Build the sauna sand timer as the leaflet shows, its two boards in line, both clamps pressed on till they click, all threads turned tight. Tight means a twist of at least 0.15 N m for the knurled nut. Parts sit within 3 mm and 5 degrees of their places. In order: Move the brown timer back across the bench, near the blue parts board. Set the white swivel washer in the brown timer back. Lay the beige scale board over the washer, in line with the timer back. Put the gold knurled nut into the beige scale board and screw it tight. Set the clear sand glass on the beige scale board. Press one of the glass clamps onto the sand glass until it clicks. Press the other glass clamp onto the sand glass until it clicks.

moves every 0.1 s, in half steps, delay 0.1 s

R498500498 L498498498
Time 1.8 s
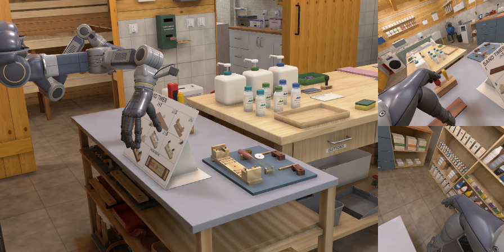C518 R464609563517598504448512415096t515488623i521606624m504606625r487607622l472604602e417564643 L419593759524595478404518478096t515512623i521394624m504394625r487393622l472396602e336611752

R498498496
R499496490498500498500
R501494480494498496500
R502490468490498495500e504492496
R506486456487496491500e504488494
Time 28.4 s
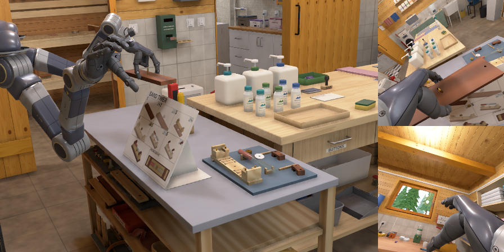C518 R465546502574528439500409459096t515488623i521606624m504606625r487607622l472604602e401618582 L455588688507599489417500444065t516489624i523408627m506410625r490458556l478458551e384588721

L533496412500502498500e525468441
L532496420500502498500e519468445
L523496439498502498500e513474453
L514498459
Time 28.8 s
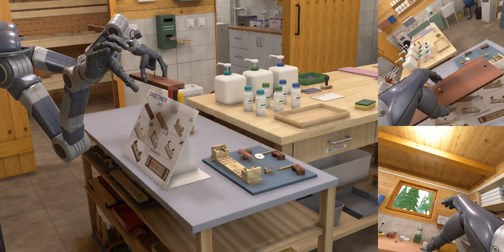C518 R465546502574528439500409459096t515488623i521606624m504606625r487607622l472604602e401619582 L463588669507599489416500445065t516489624i523408627m507410625r490458556l478458551e390582708

L505498482
hold
R496496502 L496496502
hold
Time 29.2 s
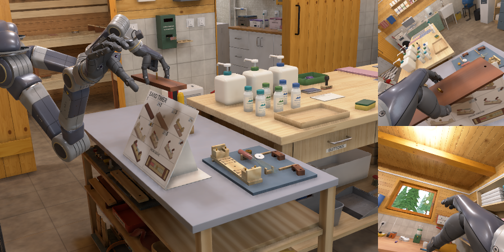C518 R465546502574528439500409459096t515488623i521606624m504606625r487607622l472604602e401618582 L465588665508599488416500445065t516489624i523408627m506410625r490458556l478458551e390579703

R496498500
hold
hold
L494498502
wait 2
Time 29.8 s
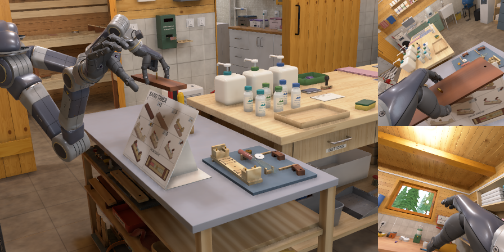C518 R465546502574528439500409459096t515488623i521606624m504606625r487607622l472604602e401618582 L464588665508599488416500445065t516489624i523408627m506410625r490458556l478458551e390580703

hold
hold
B499497502
L496496502 B498491505
B498484508
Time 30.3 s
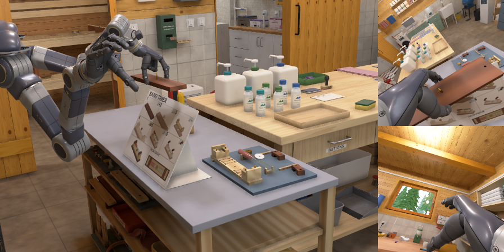C518 R466546502574528439500409460096t515488623i521606624m504606625r487607622l472604602e401618582 L464588666508599488416500445065t516489624i523408627m506410625r490458556l478458551e390580703

B497478512
B496473515
B494467518
B494462521
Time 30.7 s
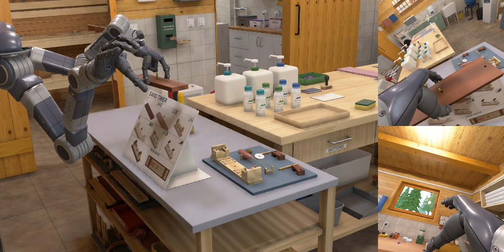C518 R472546498576528441502409459096t515488623i521606624m504606625r487607622l472604602e405618575 L465588662508599489418500442065t516489624i523408627m506410625r490458556l478458551e390580697

B493458524
B493454526
B493449528
B492446530
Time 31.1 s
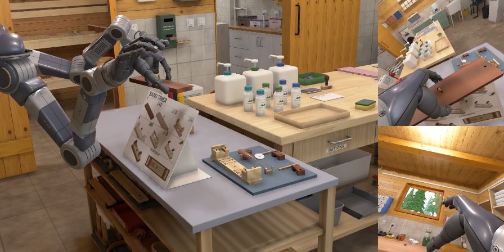C518 R486546492580528447505409460096t515488623i521606624m504606625r487607622l472604602e414618564 L468588654509599489423500437065t516489624i523408627m506410625r490458556l478458551e390580683

B492443531
B492441532
B491440533
B491440534
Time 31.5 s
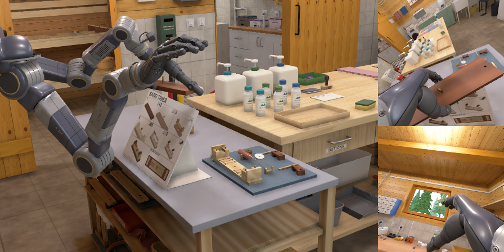C518 R507546484585528455509409460096t515488623i521606624m504606625r487607622l472604602e427618549 L472588643510599490429500430065t516489624i523408627m506410625r490458556l478458551e392580665

B491439534
B491440533
B491441532
B492443532
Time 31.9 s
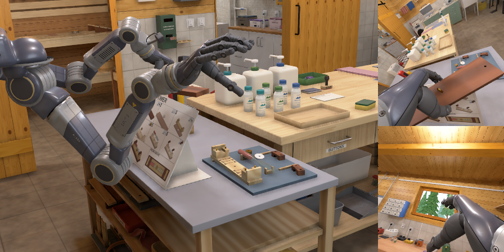C518 R529546478589528464513409461096t515488623i521606624m504606625r487607622l472604602e443618534 L478588633511599491437500422065t516489624i523408627m506410625r490458556l478458551e396580647

B492445531
L496498502 B493449529
B493453526
B493457524
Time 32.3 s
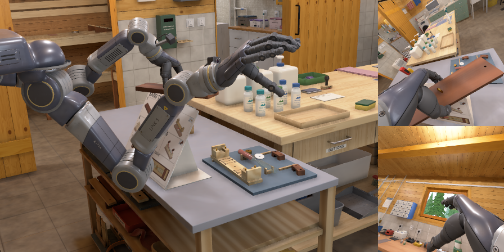C518 R550546474592528473516409463096t515488623i521606624m504606625r487607622l472604602e458618522 L484588624512599492445500417065t516489624i523408627m506410625r490458556l478458551e401580630

B494461521
B495466519
B495471516
B496477513
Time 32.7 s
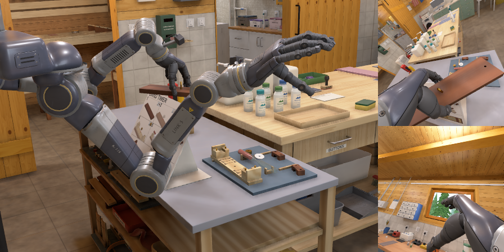C518 R564546473594528479519409464096t515488623i521606624m504606625r487607622l472604602e470618515 L489588618512599493450500413065t516489624i523408627m506410625r490458556l478458551e406580619

B498484509
B499490506
L494498502500500500500 B499495503
B499498502
